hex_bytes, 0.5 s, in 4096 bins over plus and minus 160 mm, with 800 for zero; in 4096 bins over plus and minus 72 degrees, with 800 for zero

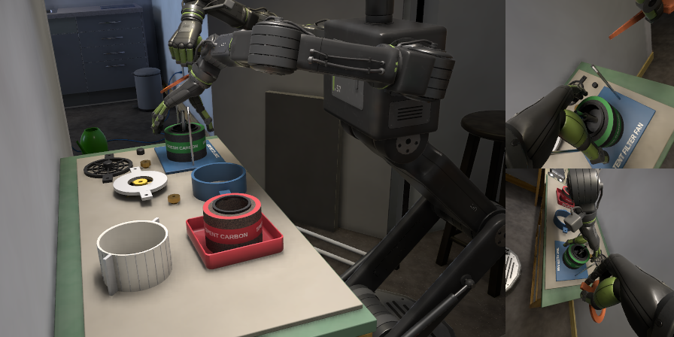R -176 290 1416, 0 100 1, -29 1 -96, 5, tips 15 31 125, 17 56 127, 7 45 63, -10 43 56, -22 42 51. L -191 400 1258, 1 100 1, 99 -1 -13, 96, tips 15 19 119, 21 -113 120, 4 -113 121, -12 -114 118, -28 -111 98. Base. Camera 486, -2 38 93, 100 4 0

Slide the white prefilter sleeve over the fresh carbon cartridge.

800800800800800800FFF80080080080080080080080080080080080080080080079F8096037FF8007F90008018457E27FF7C17DA7FF7B37DA7FF7C57CE8007C17CA800800800
